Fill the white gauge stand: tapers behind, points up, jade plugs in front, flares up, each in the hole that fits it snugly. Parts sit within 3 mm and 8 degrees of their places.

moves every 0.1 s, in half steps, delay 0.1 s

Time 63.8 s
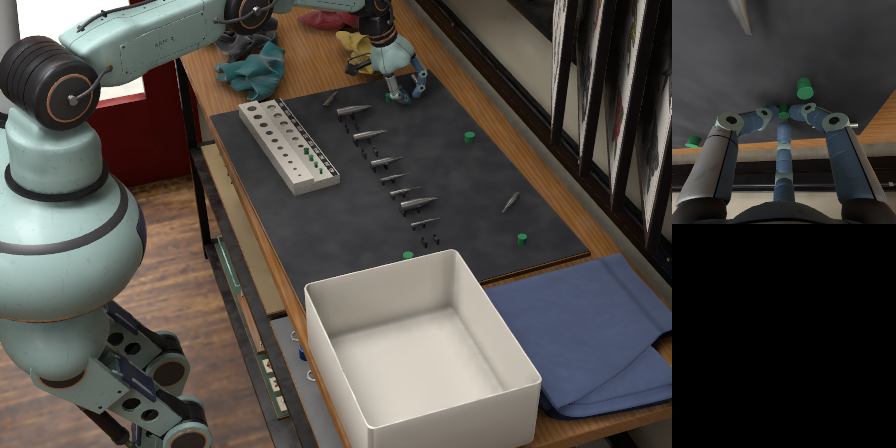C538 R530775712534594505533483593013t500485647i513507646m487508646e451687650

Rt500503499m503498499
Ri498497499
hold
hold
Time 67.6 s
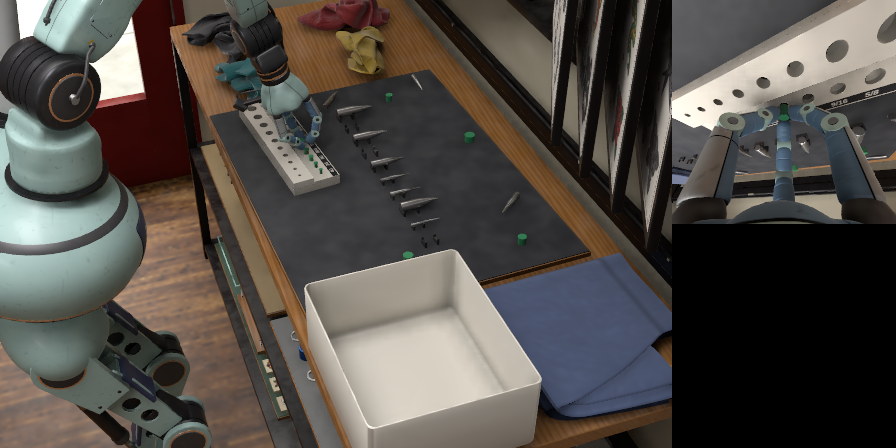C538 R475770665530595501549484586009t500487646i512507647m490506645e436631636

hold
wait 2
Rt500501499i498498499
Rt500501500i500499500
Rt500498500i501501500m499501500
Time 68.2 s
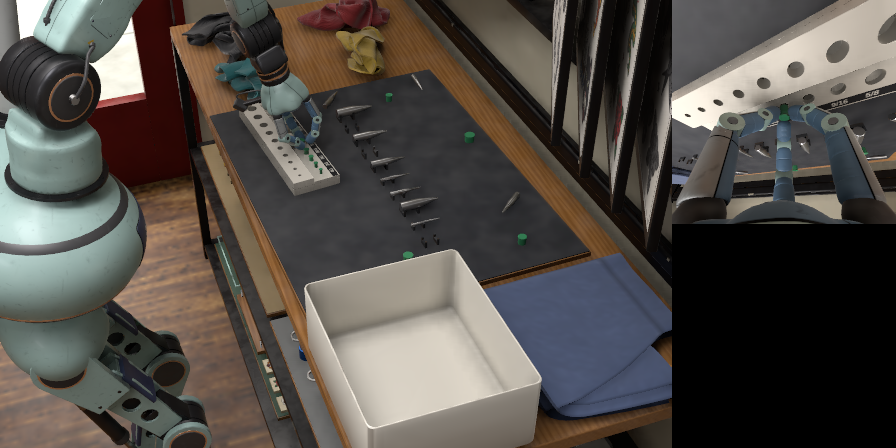C538 R475770665530595501549484586010t500487646i512507647m490506645e436631636

Rt500496500i504502500m497502500
Rt500495500i504502500m496502500
hold
Ri503501501m498501500
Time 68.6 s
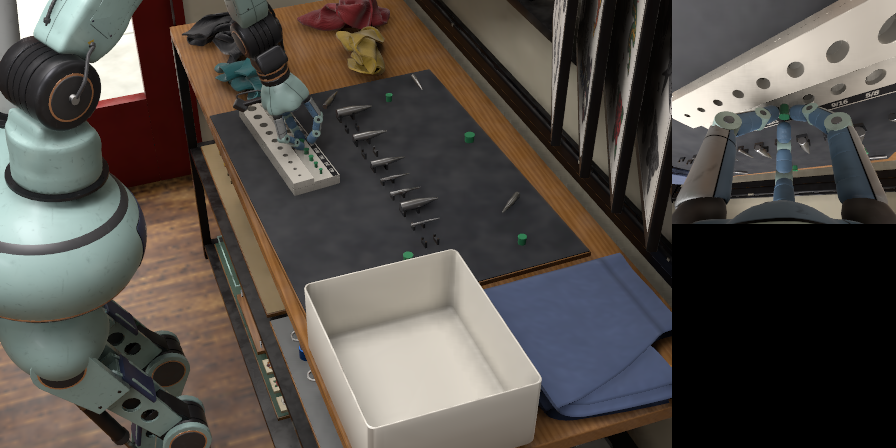C538 R475770665530596501549484586016t500484645i514509646m487507645e437631636

Rt500497501i503501501
Rt500496501i504501501
Rt500496502
Ri504501501
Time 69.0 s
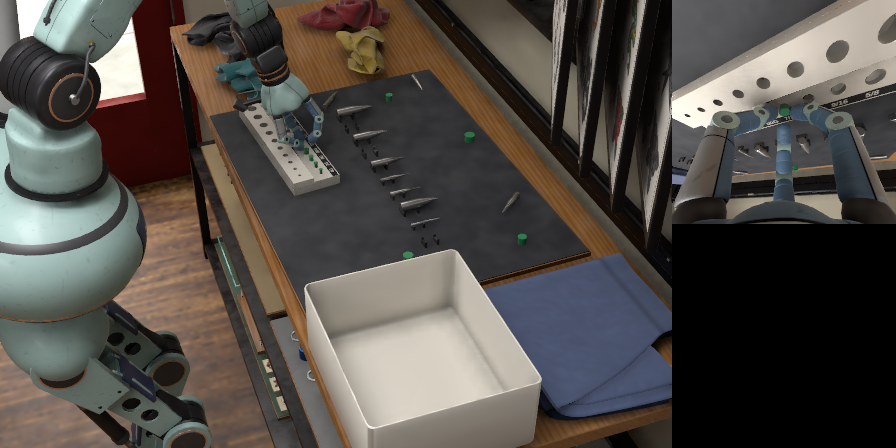C538 R475770665530595501549484586018t500483646i516509646m486508645e436631636

hold
Rt500496502i503501501
R501498502t500493502i505502501m497502501
R505486505500498500500t500492502m496502501
R513476514500492500500t500493501i503501500
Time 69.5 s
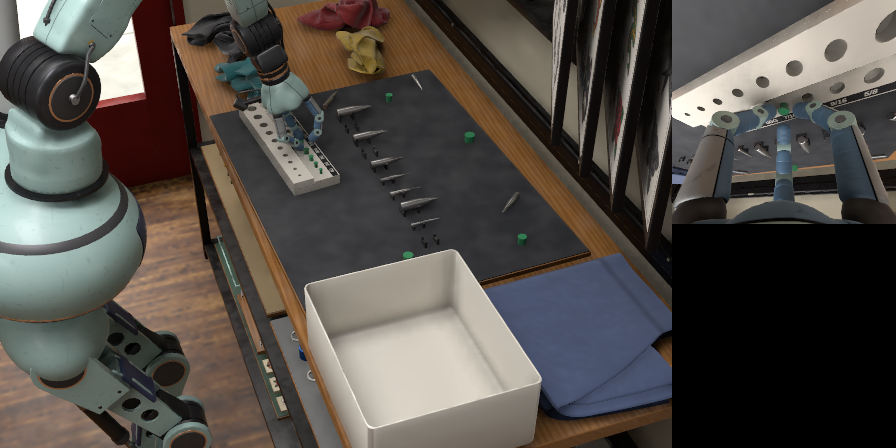C538 R475769666530596501548484586026t500478647i520511647m484509646e436630636

R529474531499484502500t500500499i499500500
R546478550499474502500t500503499
R559484564498466501500m499501500
R563488571497464503500
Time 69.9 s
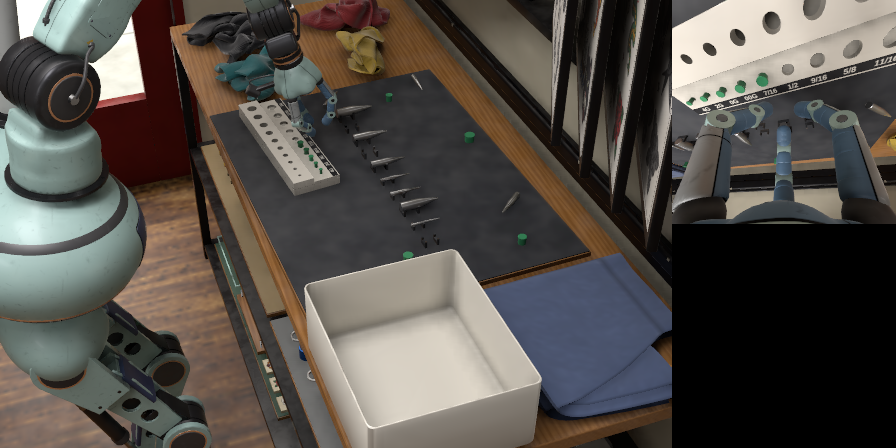C538 R484764675528596506532485594027t500478647i519511647m482510646e437631635

R565492574497462503500
R565496574499462504500
R565498572499462504500
R563500571499462502500
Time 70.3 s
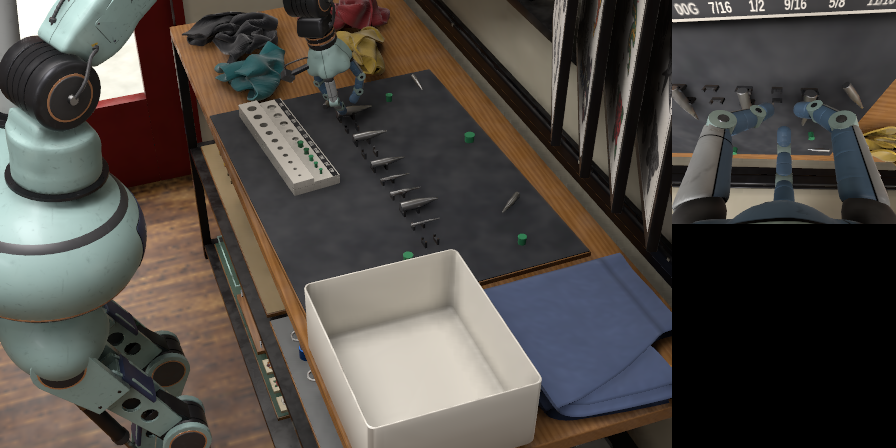C538 R500763694521597511502488599027t500479647i519511647m482511646e443641640

R565504572499460502500
R565506572498462501500
R563510571499464502500
R559512566499466502500
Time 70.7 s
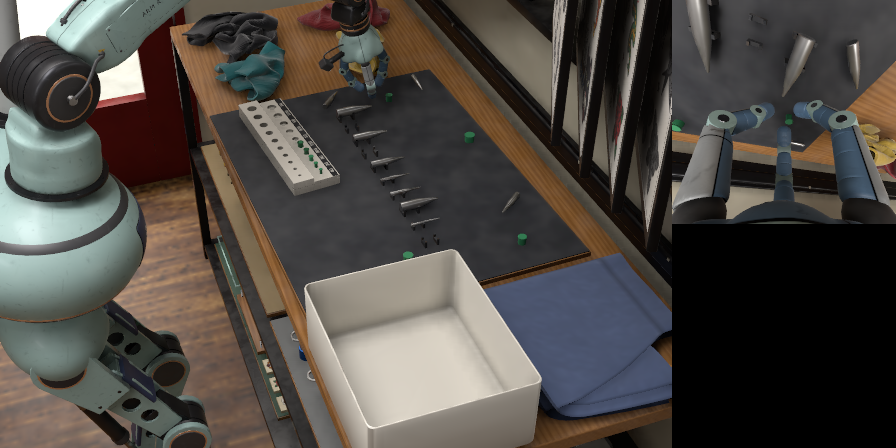C538 R514765710515598515475489596027t500479647i519511647m482511646e449659645

R553512556500470500500
R540512544500478500500
R521510522
R507508506502498499500
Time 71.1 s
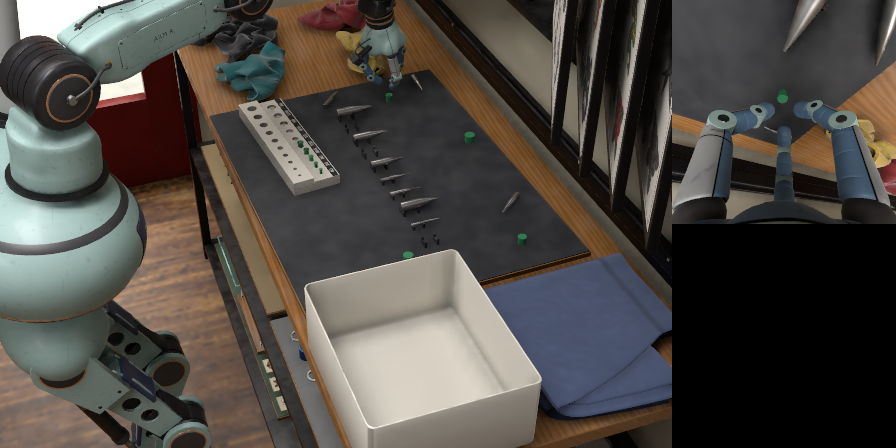C538 R520767717512598515462490592027t500479647i519511647m482511646e452683649

hold
R502500501
hold
hold
hold
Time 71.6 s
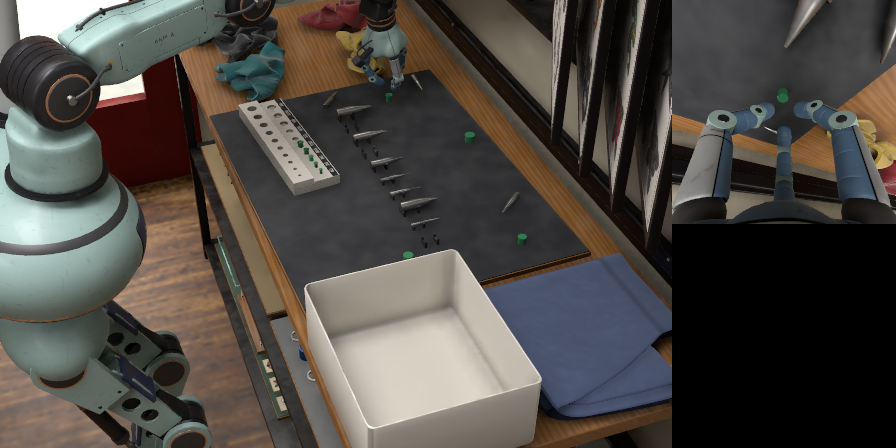C538 R520768717513598516462489592027t500479647i519511647m482511646e452683648

R500514500
R501528498
R501534498
R501528498
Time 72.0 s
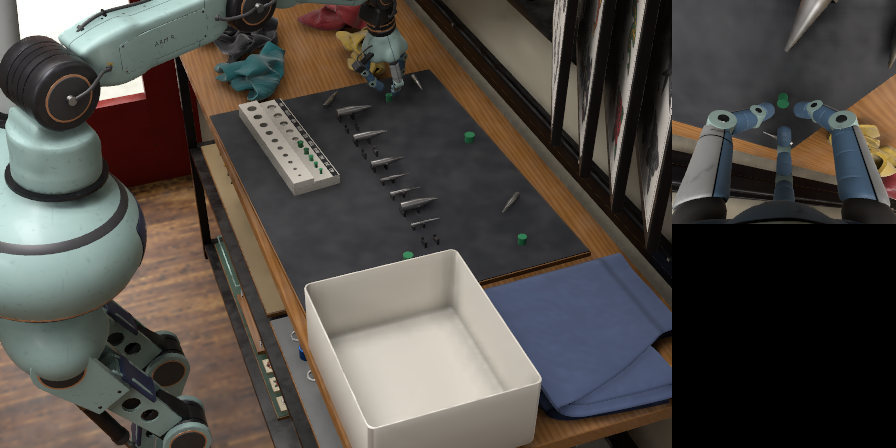C538 R520773717513598516462489592027t500479647i519511647m482511646e452686648

R500518500
R500510500
hold
hold
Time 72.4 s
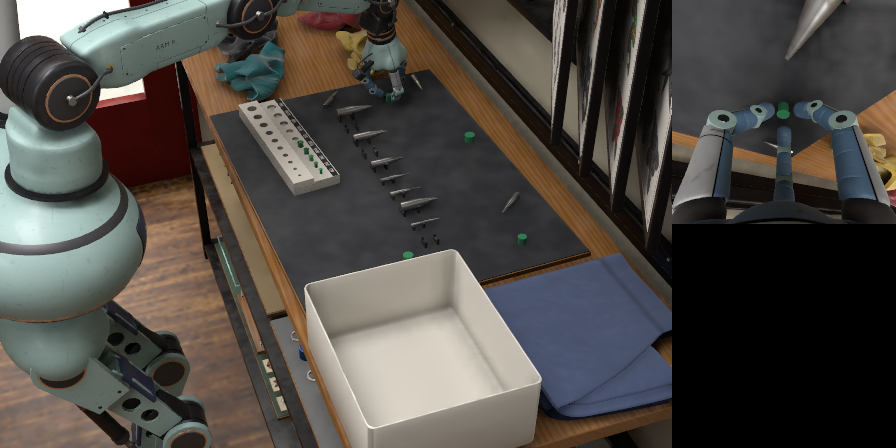C538 R520775717513598516462489592027t500479647i519511647m482511646e452689648

R500500500t500505500i495497499m503498500
hold
Rt500505500i495497500m503498501
Rt500504500i496498500m504498500
Rm504498500
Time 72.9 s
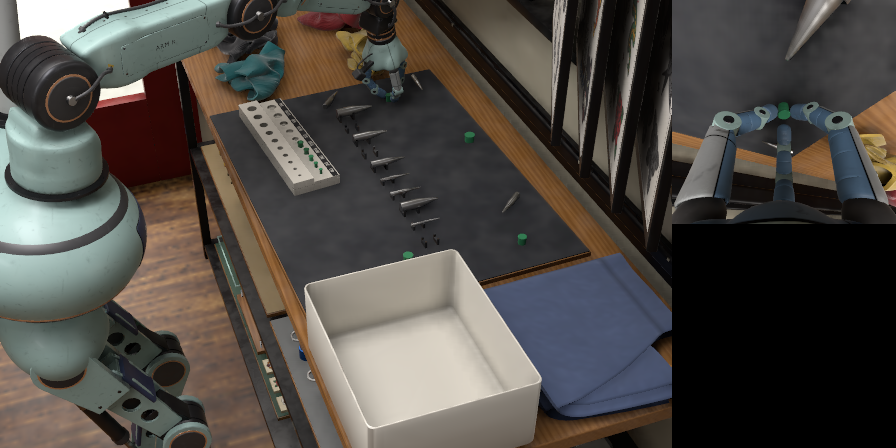C538 R520775717513598516462489592017t500484647i514508647m485509647e452689649

Rt500502499i497498498m503498498
hold
Rt500504498i496497498m502498499
hold
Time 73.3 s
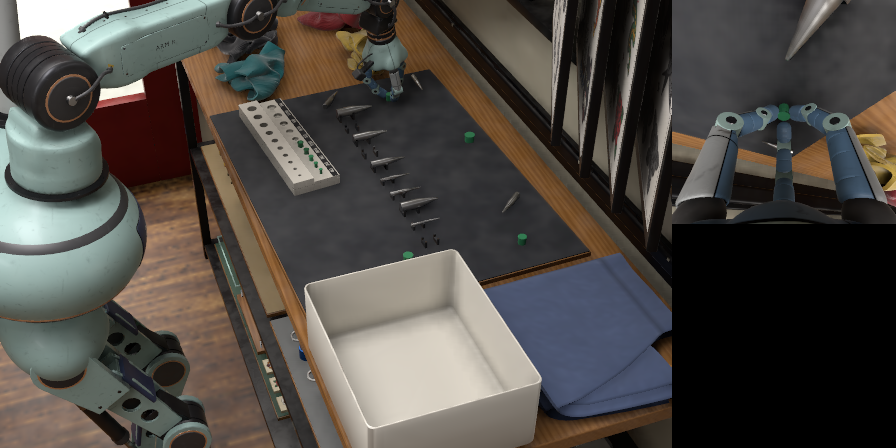C538 R520775717513598516462489592013t500485646i512508646m489507645e452689649

Ri497497499
hold
R500498500
R495484495500502500500
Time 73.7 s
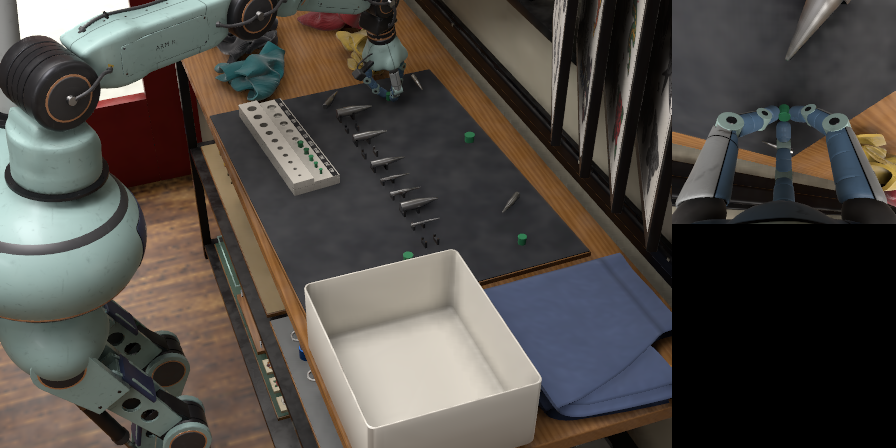C538 R520775717513598516462489592011t500486646i512508646m490506645e452689648

R487468488500508500500
R468458473500516500500
R450458455500526500500
R438462446500532500500
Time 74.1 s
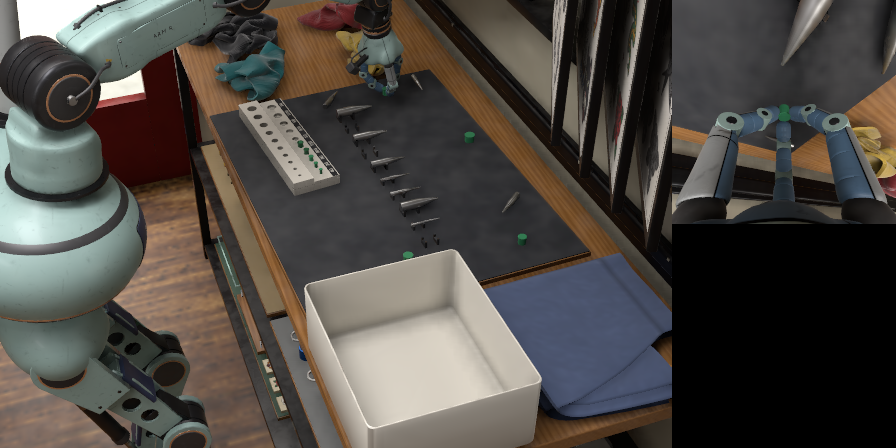C538 R514767711515598515474489596011t500486646i512508646m490505645e450665646

R431468440499534502500t500503499i498495498
R428476437498536501500
R428482437498538501500
R428490437499538502500
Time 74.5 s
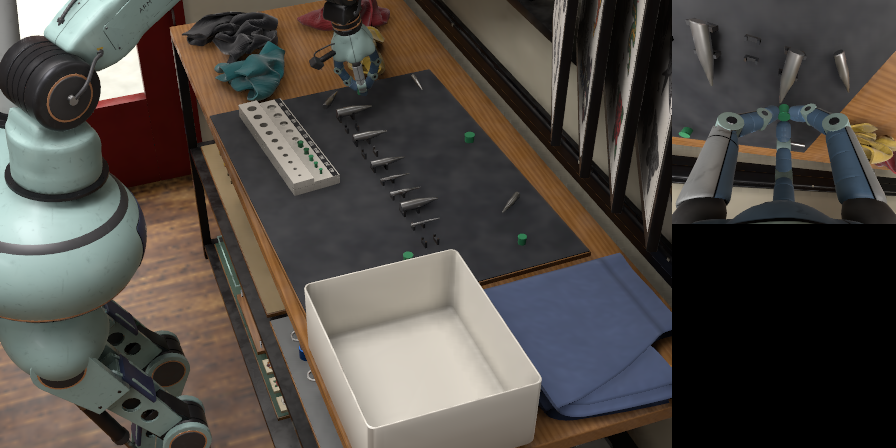C538 R499761697519598511501489599011t500486647i512507646m490505645e443643641

R430496437499538504500
R430502437497538503500
R432506438498536501500
R433514440499536502500
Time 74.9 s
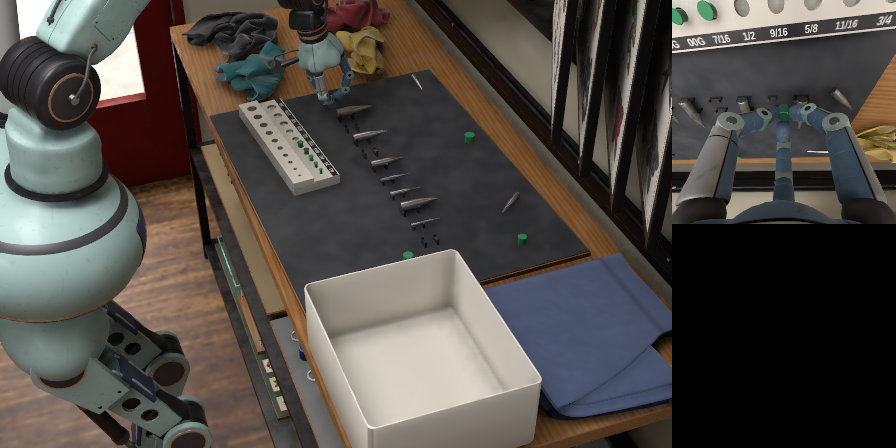C538 R484761683521598506528489595011t500486647i512507646m490505645e437632637

R439520444499534502500
R449524453499528502500
R460524464499522502500
R479520480498514499500
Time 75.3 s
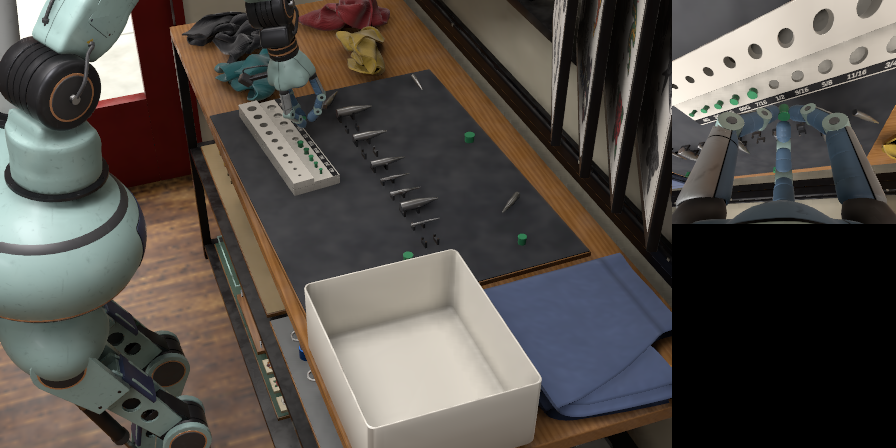C538 R472766673520598502548489587011t500486647i512507646m490505645e434629636

R493512494
R500506500499500502500
hold
hold
